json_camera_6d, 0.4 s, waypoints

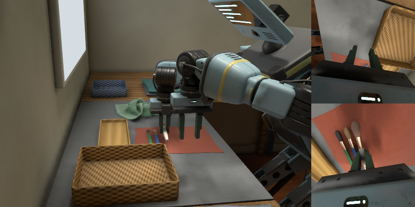R 33 100 1085, -2 95 32, 100 -1 9, 13. L 98 89 831, -2 95 30, -99 3 -14, 36. Base. Camera 472, 2 -95 -31
{"right": {"position": [0.033, 0.100, 1.085], "rotation": [-0.084, -0.318, 0.944, 0.996, -0.005, 0.086], "gripper": 0.013}, "left": {"position": [0.098, 0.089, 0.831], "rotation": [0.140, 0.302, -0.943, -0.990, 0.027, -0.139], "gripper": 0.036}, "base": [0.000, 0.000, 0.000]}

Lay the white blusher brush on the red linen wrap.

{"right": {"position": [0.030, 0.126, 1.091], "rotation": [-0.098, -0.312, 0.945, 0.995, -0.004, 0.102], "gripper": 0.008}, "left": {"position": [0.098, 0.089, 0.832], "rotation": [0.140, 0.302, -0.943, -0.990, 0.027, -0.139], "gripper": 0.036}, "base": [0.000, 0.000, 0.000]}
